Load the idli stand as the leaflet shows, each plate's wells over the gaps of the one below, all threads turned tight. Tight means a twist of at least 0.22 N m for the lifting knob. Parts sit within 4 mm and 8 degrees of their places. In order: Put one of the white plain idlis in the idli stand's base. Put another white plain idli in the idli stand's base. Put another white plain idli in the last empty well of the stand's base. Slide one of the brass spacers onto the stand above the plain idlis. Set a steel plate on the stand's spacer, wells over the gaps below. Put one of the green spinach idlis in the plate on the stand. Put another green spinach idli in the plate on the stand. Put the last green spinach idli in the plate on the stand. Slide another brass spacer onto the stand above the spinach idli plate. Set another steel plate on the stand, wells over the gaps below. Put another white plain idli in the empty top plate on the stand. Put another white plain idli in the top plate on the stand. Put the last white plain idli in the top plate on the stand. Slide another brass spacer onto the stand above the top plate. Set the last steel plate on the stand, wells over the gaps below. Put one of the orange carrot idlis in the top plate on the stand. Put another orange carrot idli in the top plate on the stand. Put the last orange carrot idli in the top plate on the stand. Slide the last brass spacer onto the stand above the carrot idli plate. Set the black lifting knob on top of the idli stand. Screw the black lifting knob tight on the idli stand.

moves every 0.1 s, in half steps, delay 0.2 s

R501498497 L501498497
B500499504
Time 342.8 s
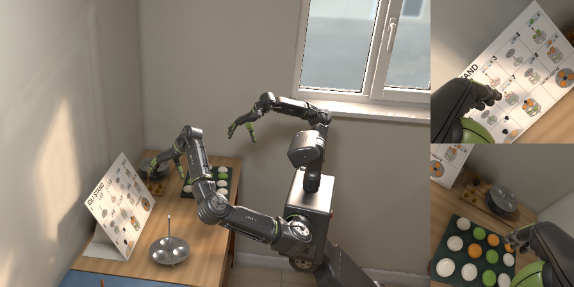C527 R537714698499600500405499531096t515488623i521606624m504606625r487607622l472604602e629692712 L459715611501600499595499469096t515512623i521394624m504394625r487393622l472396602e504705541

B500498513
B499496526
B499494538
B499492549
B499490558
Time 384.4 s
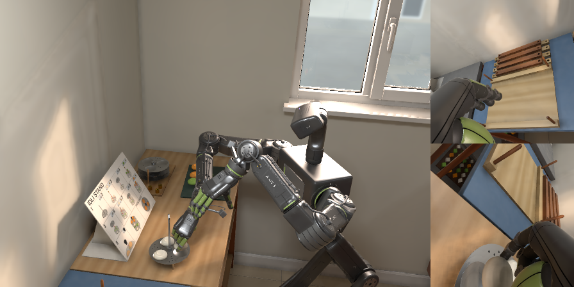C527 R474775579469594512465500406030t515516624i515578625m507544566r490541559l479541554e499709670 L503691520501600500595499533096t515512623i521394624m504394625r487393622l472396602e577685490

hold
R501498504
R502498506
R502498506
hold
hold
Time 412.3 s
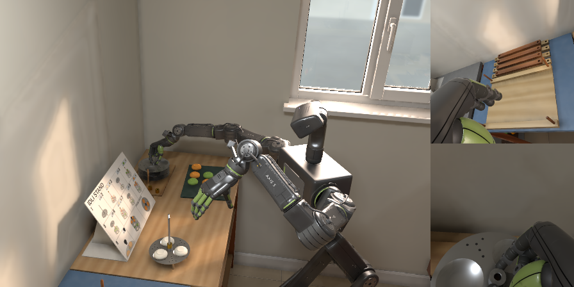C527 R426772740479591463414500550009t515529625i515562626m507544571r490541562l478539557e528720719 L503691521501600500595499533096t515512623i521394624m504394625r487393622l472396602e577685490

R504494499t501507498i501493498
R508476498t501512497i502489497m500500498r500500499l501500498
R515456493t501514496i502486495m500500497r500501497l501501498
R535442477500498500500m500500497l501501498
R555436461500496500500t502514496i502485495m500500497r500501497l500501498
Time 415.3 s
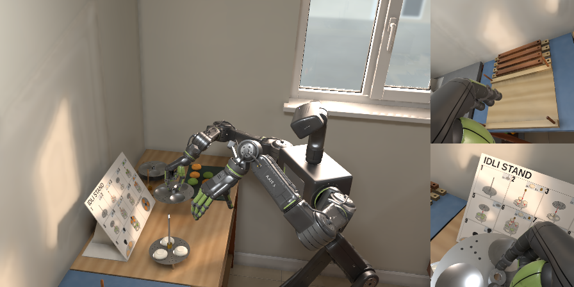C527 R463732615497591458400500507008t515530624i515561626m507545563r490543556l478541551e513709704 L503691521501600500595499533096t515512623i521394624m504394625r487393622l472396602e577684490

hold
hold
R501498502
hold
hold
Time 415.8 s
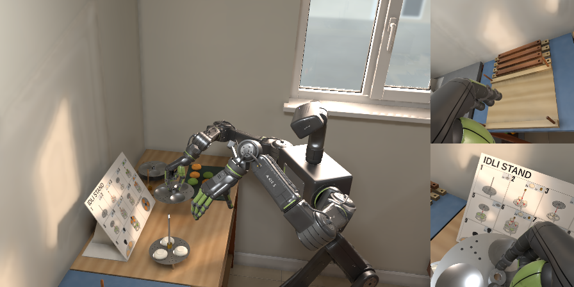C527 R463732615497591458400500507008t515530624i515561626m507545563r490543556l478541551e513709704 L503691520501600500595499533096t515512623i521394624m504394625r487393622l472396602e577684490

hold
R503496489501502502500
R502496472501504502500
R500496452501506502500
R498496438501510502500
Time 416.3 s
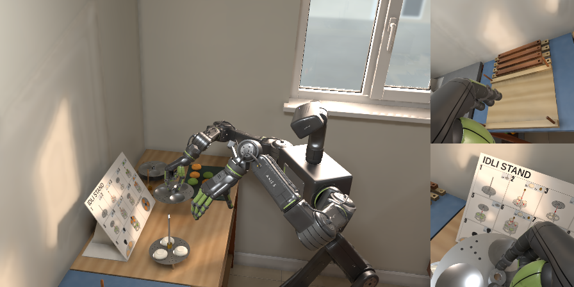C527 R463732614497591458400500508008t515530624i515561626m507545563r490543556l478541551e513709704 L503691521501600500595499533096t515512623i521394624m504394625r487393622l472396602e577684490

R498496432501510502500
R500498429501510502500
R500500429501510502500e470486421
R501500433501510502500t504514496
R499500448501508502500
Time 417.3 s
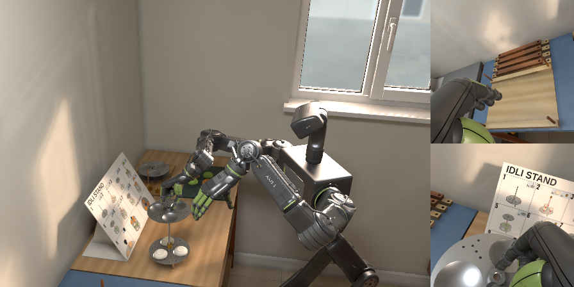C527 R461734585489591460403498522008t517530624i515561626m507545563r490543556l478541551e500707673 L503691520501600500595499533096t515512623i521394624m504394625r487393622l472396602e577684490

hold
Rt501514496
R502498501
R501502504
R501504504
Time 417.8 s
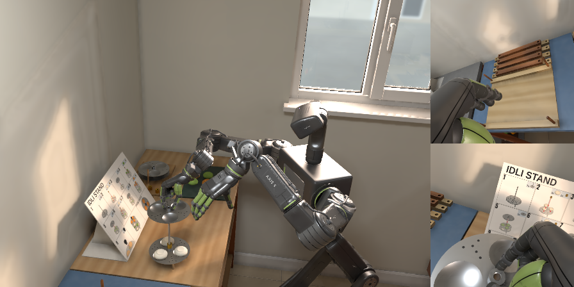C527 R461734585489591460403497522008t516530624i515561626m507545563r490543556l478541551e500707674 L503691520501600500595499533096t515512623i521394624m504394625r487393622l472396602e577684490

R503502503
R503502503
R502504501
R502506501
R502508501
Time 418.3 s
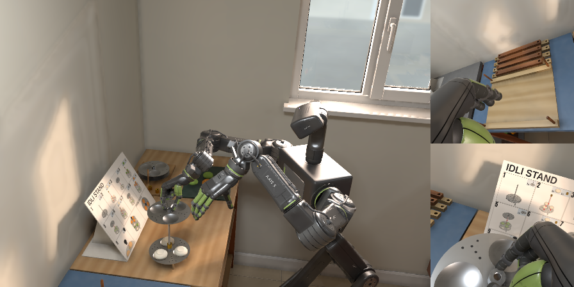C527 R461735585488591460403497522008t516530624i515561626m507545563r490543556l478541551e500708674 L503691520501600500595499533096t515512623i521394624m504394625r487393622l472396602e577684490

R502506501
hold
hold
hold
hold
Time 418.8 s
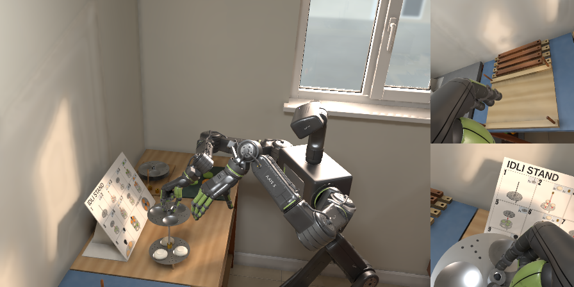C527 R461737585488591460403497522008t516530624i515561626m507545563r490543556l478541551e500709674 L503691520501600500595499533096t515512623i521394624m504394625r487393622l472396602e577684490

hold
R503496503
hold
hold
hold
R502516501
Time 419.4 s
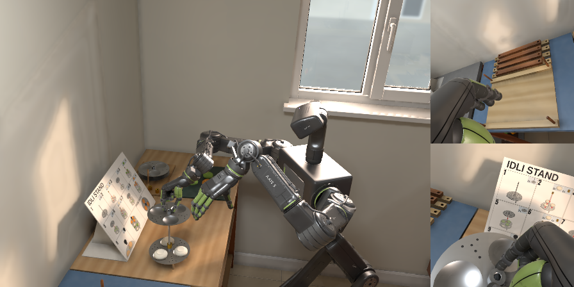C527 R461737585488591460403497522008t516530624i515561626m507545563r490543556l478541551e500709674 L503691520501600500595499533096t515512623i521394624m504394625r487393622l472396602e577684490

R502540501500498500500
R501560502500496500500
R501574502500496500500e503536510
R503580503e504536505
R505580503e504536505
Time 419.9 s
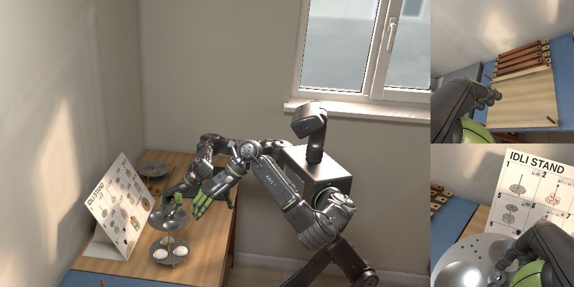C527 R461746585489591460402497521008t516530624i515561626m507545563r490543556l478541551e500714675 L503691520501600500595499533096t515512623i521394624m504394625r487393622l472396602e577684490

R502576501
R502570501
R502546501
R502526501t501510497i502489496
Rt500503499i500496499
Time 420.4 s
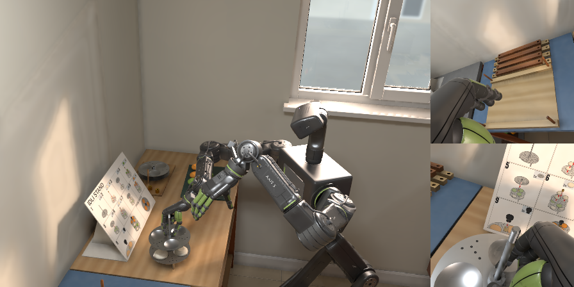C527 R461768586489591460402497520008t516530624i515561626m507545563r490543556l478541551e501724676 L503691520501600500595499533096t515512623i521394624m504394625r487393622l472396602e577684490

Rt500499500i500501500
R502496501t501497500i500503500
Rt500496500i499505500
Rt500491500i500511499m500498503r500498503l500500503
Rt500496500i500508499m500499503r500499503l500499503
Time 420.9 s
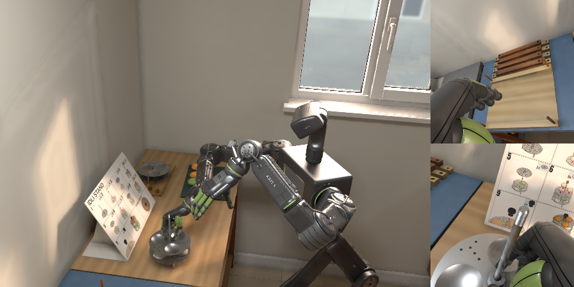C527 R461771586489591460402497520011t516528624i515563626m507545563r490543556l478541551e501726676 L503691520501600500595499533096t515512623i521394624m504394625r487393622l472396602e577684490

Rt499498500i500504500m499499507r500498507l501498506
Rm499499507r500500504
Ri500499500m500500506r500500504l500500503
Rm500500502r500500502l500500502
Rm500500502r500500502
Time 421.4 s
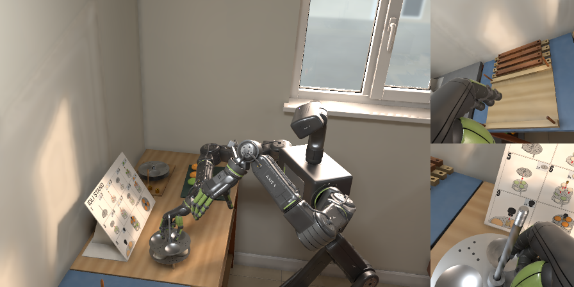C527 R461771586489591460402497520020t515522624i515572626m506543570r490541562l479539557e501726676 L503691520501600500595499533096t515512623i521394624m504394625r487393622l472396602e577684490

Rm500500502
Rr500499501l501500501
R502498499r500499501
R504500499t500505500i500495500r500499501
R504500499
Rt500505500i500495500
Rt500504500i500495500
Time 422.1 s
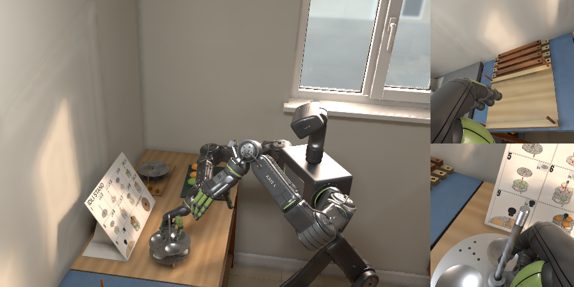C527 R461772585489591460402497520016t515525624i515569626m506543574r490540566l479539559e501726676 L503691520501600500595499533096t515512623i521394624m504394625r487393622l472396602e577684490

Rt500504500i500495500
Rt500504500i500495500
Rt500504500i500498500
Rt500502499i500496499
Rt500504498i501494498m500500498r500501498l500500498
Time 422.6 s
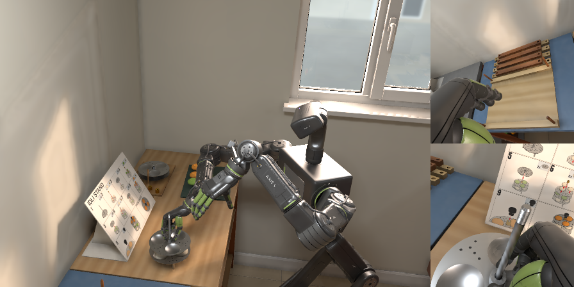C527 R462772585489591460402497520008t515530625i515563626m506543574r490540566l479539559e501726676 L503691520501600500595499533096t515512623i521394624m504394625r487393622l472396602e577684490

Rt500505498i501493498m500500497r500500497
Rm500500497r500500497l500500497
Rt501505499m500500497r500500497
hold
Rt501507499i501492498m500500498r500501498l500501499
R502496501t501511498i502488497m500500498r500501498l501501498
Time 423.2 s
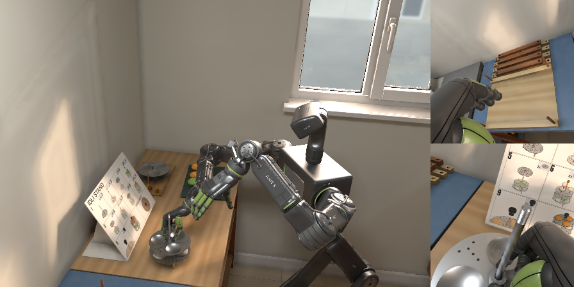C527 R461772585489591460402497520007t515530624i515562625m507543571r490540562l478539556e501726676 L503691520501600500595499533096t515512623i521394624m504394625r487393622l472396602e577684490

R502494501t501514497i502486496m500500497r500501497l501501498
R502494501500506500500t501514496m500500497l501501498
R502494501498514501500t502513496i502486495m500500497r500501497l500501498
R504494501498518501500m500500497l500500498
R504496501500518500500e495498476
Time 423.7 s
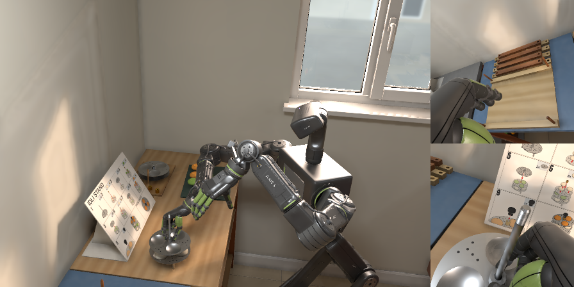C527 R462771585488591460403497523006t514531624i515562626m507544566r490541559l479541553e501726674 L503691520501600500595499533096t515512623i521394624m504394625r487393622l472396602e577684490

Rm500501498r500501498l500501499
hold
R501498502
R501500502500500500500t501510497i501489497
Rt500504499i500497499
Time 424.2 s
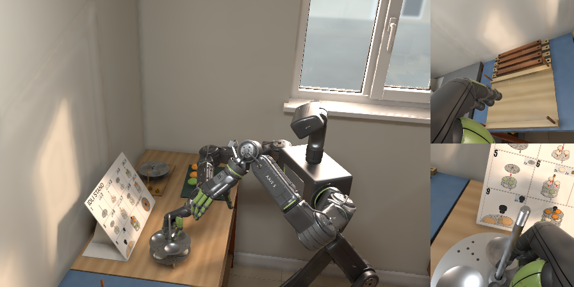C527 R462771585484591462406498533007t515531624i515562626m507544563r490543556l478542551e501726672 L503691520501600500595499533096t515512623i521394624m504394625r487393622l472396602e577684490

Rt500499500i500501500
Rt500497500i500503500
Rt500495500i500505500
Rt501492500i500509500m500499505r500497503l500499501
Rt501494500i500506500m500499504r500498506l501497504
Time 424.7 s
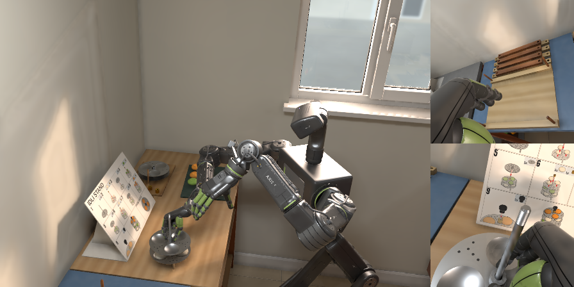C527 R462771585484591462406498533010t514529624i515564626m507545563r490543556l478542551e501726672 L503691520501600500595499533096t515512623i521394624m504394625r487393622l472396602e577684490

Rt500497500m500500506r500499505l501498506
Rm499500506r500500503
Rm499500506r500500502l500500504
Rm500500502r500500502l500500502
Rm500500502r500500502
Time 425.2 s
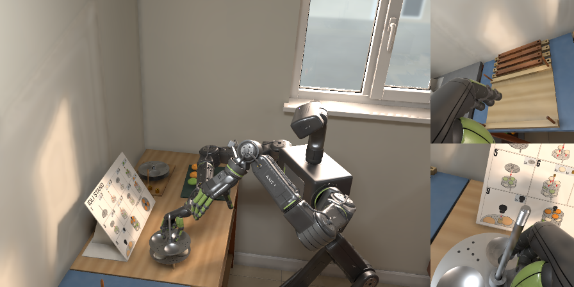C527 R462771585484591462406498533020t515522624i515571626m506544571r490541562l479540557e501726672 L503691520501600500595499533096t515512623i521394624m504394625r487393622l472396602e577684490

Rr500500502l500500501
Rr500500502
Rr500500502
R503498503
R506494521
R511488545500496500500t500495500i500505500
R519482576502490499500t500483500i500517500
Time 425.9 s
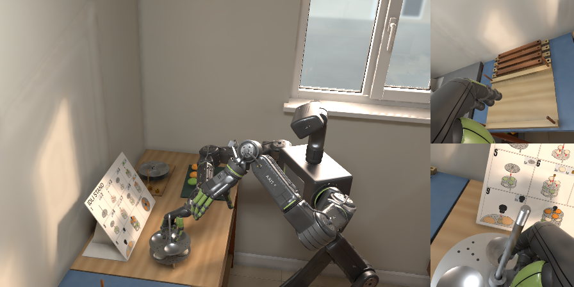C527 R462771586484591462405498533020t515522624i515571626m506543574r490540566l478540559e501726674 L503691520501600500595499533096t515512623i521394624m504394625r487393622l472396602e577684490

R525480599504486499500e532476601
R529480612503482497500e550474617
R529484617503480497500e566476622
R531488618506476498500e582476621
R533490617506474498500e593470610
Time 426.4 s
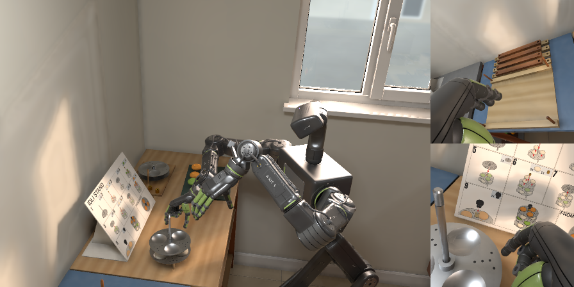C527 R468767610490592462402498521044t515506625i515588626m506543574r490540566l478540559e512721702 L503691521501600500595499533096t515512623i521394624m504394625r487393622l472396602e577684490

R531492618506474498500
R533496617508472498500
R533498617508470500500
R533502617506470500500
R531506618506470500500
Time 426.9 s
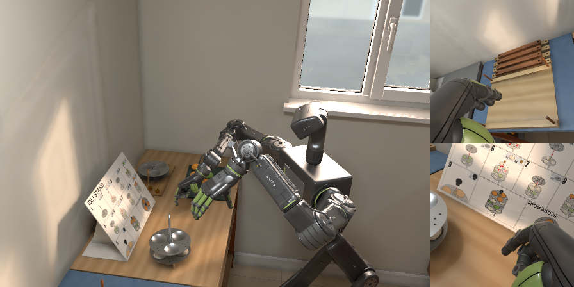C527 R476766640499594466400499499045t515505624i515588626m506543574r490540566l478540559e535715725 L503691521501600500595499533096t515512623i521394624m504394625r487393622l472396602e577685490

R533508617509470502500
R533510617509470502500
R533512616509470502500
R533514616509470502500
R534516615507472502500
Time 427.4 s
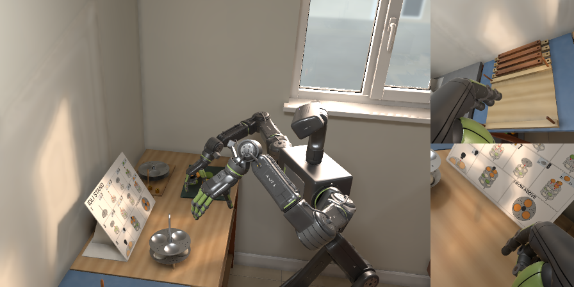C527 R485768673507596473404499471045t515505624i515588626m506543574r490540566l478540559e565709736 L503691521501600500595499533096t515512623i521394624m504394625r487393622l472396602e576685490

R534516615507472502500e547516503
R532518614507474502500
R528520613505476503500
R528520615505478503500
R522516608505482503500
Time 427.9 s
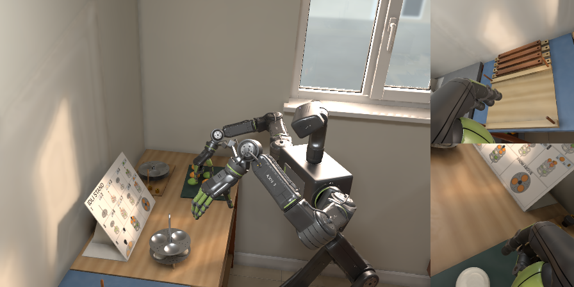C527 R494774709511598482416500446045t515505624i515588626m506543574r490540566l478540559e581711737 L503690521501600500595499533096t515512623i521394624m504394625r487393622l472396602e577684490

R518514595505486503500
R511510572
R506504546
R502500522502498499500
hold
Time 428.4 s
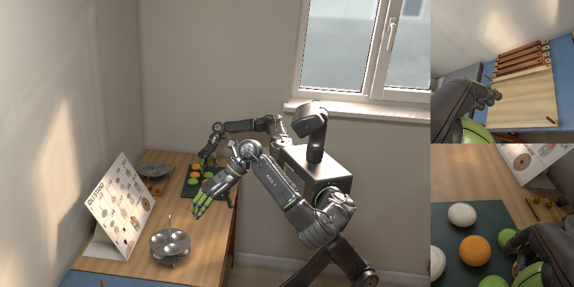C527 R499778733511598486423499437045t515505624i515588626m506543574r490541566l478540559e579714737 L503691521501600500595499533096t515512623i521394624m504394625r487393622l472396602e577684490

hold
hold
hold
hold
R501498496
hold
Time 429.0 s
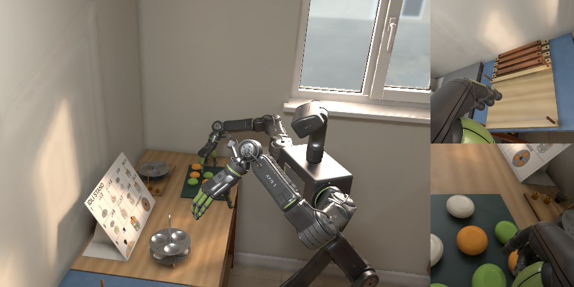C527 R499778736511598486423500436045t515505624i515588626m506543574r490540566l478540559e578714737 L503691521501600500595499533096t515512623i521394624m504394625r487393622l472396602e577684490

hold
hold
R498516501
R496536499t500505500i500497500
R498540499
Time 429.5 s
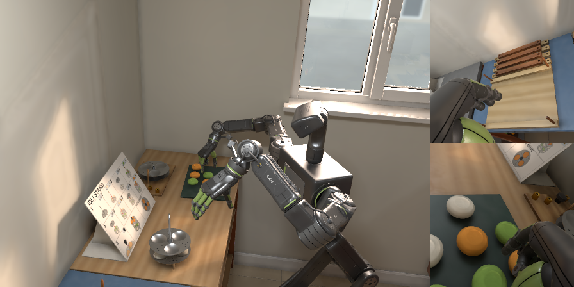C527 R498780736511598486423500436045t515505624i515588626m506543574r490540566l478540559e577714737 L503691521501600500595499533096t515512623i521394624m504394625r487393622l472396602e577684490

R499532498i500497500
R501516498t500504500i500497500
Ri500497500
Rt500503500i500496500
Rt500503500i500496500
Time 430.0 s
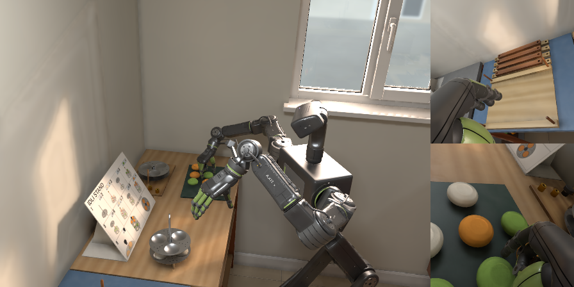C527 R498787736511598486423500436038t515511624i515584626m506543574r490541566l478540559e575715737 L503691521501600500595499533096t515512623i521394624m504394625r487393622l472396602e577684490

Rt500503500i499496500
Rt500503500i499495500
Rt500504500i500495500
Rt501502500i501497500
Rt501505499i501495499m500500497r500500498l501500498
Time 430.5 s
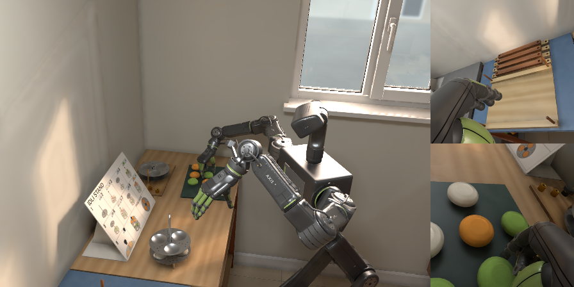C527 R498787736511598486423500436032t515514625i514579626m506543574r490540566l478540559e575715737 L503691521501600500595499533096t515512623i521394624m504394625r487393622l472396602e577684490

Rr500500497
Rt500507499i500494499m500500497l501500497
Rm500500497r500500497
Rm500500497r500500497l500500498
Rm500500497l500500498
R499494498
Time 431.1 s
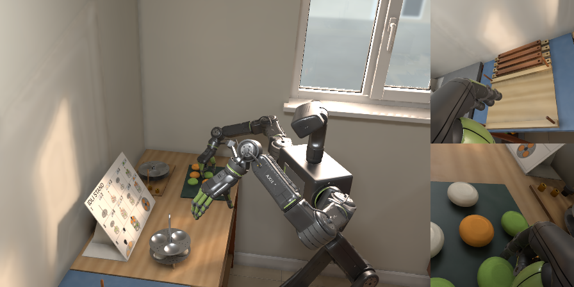C527 R498787736511598486423500436030t515515624i515577625m506544569r490540562l479540556e575715737 L503691521501600500595499533096t515512623i521394624m504394625r487393622l472396602e577684490

R498476494m500501498r499501498l500501498
R495458483
R487442456
R474436426
R464444402
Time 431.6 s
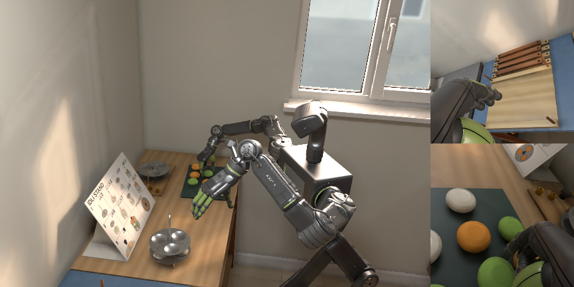C527 R497781733511598486423500436030t515516624i515577625m506544566r490541559l479541553e577714737 L503691521501600500595499533096t515512623i521394624m504394625r487393622l472396602e577684490

R462458386
R459468379
R461476378
R461480376
R463484375
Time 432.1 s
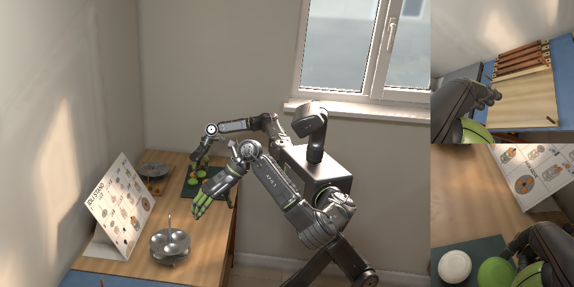C527 R486769704511598487423500436030t515516624i515577625m506545566r490541559l479541553e569711737 L503691521501600500595499533096t515512623i521394624m504394625r487393622l472396602e577684490

R465486377
R465488377
R465490375
R466492374
R467492376
